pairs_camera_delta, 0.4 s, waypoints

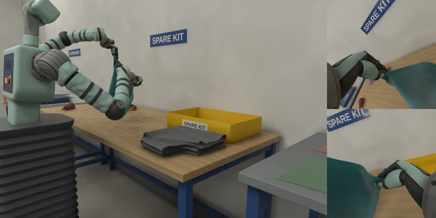R -175 -154 1461, -30 33 90, 93 -11 35, 0, tips 14 32 106, 18 45 106, 3 41 105. L -301 -316 1514, 16 89 43, -30 45 -84, 0, tips 13 -36 104, 18 -41 105, 4 -40 106. Base. Camera 349, 0 -99 -16

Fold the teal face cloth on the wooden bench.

R: position x=+0 y=-11 z=-27 rotation rx=-11.6 ry=-2.7 rz=-5.9 grip=+1 thumb thumb_x=+3 thumb_y=+34 thumb_z=-18 index index_x=-3 index_y=-23 index_z=-12 middle middle_x=+1 middle_y=-8 middle_z=-5 | L: position x=-15 y=+20 z=+3 rotation rx=-4.6 ry=+7.3 rz=+0.7 grip=+1 thumb thumb_x=+4 thumb_y=-28 thumb_z=-15 index index_x=-3 index_y=+19 index_z=-10 middle middle_x=+0 middle_y=+12 middle_z=-7 | base forward=+0 left=+0 turn_left=+0.0
